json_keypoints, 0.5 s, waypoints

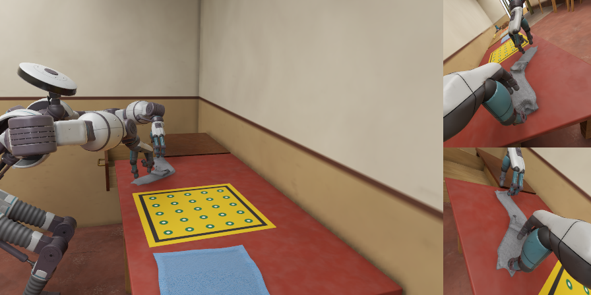R 586 -151 847, 2 2 -100, 68 74 3, 38, tips 21 18 153, 21 98 155, 9 54 93. L 655 143 852, 3 -10 -99, -22 97 -11, 62, tips 22 -17 153, 30 -100 155, 6 -99 155. Base. Camera 655 -1689 1379, 18 95 -26, 98 -18 4
{"right": {"points": [584.3, -153.9, 967.2, 567.0, -172.2, 846.4, 606.0, -129.8, 848.2], "thumb": [20.9, 18.1, 153.3], "index": [21.4, 98.2, 154.7], "middle": [8.8, 54.2, 93.0]}, "left": {"points": [651.1, 155.2, 970.9, 645.8, 182.7, 847.2, 663.6, 102.9, 856.0], "thumb": [21.6, -16.5, 153.1], "index": [30.0, -99.5, 154.8], "middle": [5.9, -98.8, 154.6]}, "base": [0.0, 0.0, 0.000]}

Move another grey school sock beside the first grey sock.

{"right": {"points": [582.0, -157.6, 940.9, 565.0, -176.1, 820.0, 603.4, -133.1, 821.8], "thumb": [21.1, 17.9, 153.3], "index": [21.1, 98.6, 154.6], "middle": [8.8, 54.1, 92.8]}, "left": {"points": [644.2, 151.9, 944.2, 638.6, 179.3, 820.5, 657.4, 99.9, 829.2], "thumb": [21.7, -17.2, 153.1], "index": [30.0, -99.6, 154.8], "middle": [6.0, -99.0, 154.6]}}
